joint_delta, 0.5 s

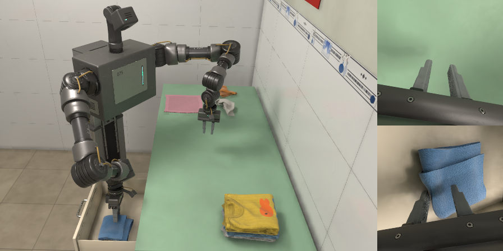R joints 61 32 -127 114 -62 -53 -41, 298 -301 667, 15 -21 -97, 57 -78 26, 40. L joints 98 38 -113 126 -72 -5 -68, 418 253 912, 0 0 -100, -90 -44 0, 30. Torso joints 754. Base. Camera 1170 -975 1838, -49 69 -53, 80 60 3

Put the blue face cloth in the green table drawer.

R512580554545557574385500 L501500500501500500500500
